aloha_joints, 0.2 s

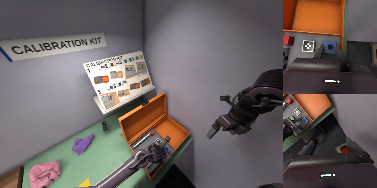R joints 23 124 -23 131 -71 26 122, 302 -413 323, 0 0 -100, 0 -100 0, 110. L joints 16 3 -65 89 -17 -55 28, 363 -212 53, 30 -50 -81, -86 -51 -1, 41. Torso joints 799. Base. Head -9 39. Camera 138 -16 741, 77 -11 -63, -15 -99 0
[0.283, 0.058, -1.142, 1.549, -0.302, -0.966, 0.483, 0.37, 0.397, 2.171, -0.395, 2.293, -1.237, 0.449, 2.132, 1.00, 0.799, 0.000, 0.000, 0.000, -0.150, 0.680]

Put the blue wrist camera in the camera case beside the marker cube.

[0.282, 0.058, -1.140, 1.551, -0.304, -0.969, 0.483, 0.51, 0.397, 2.171, -0.394, 2.293, -1.237, 0.449, 2.133, 1.00, 0.798, 0.000, 0.000, 0.000, -0.150, 0.680]
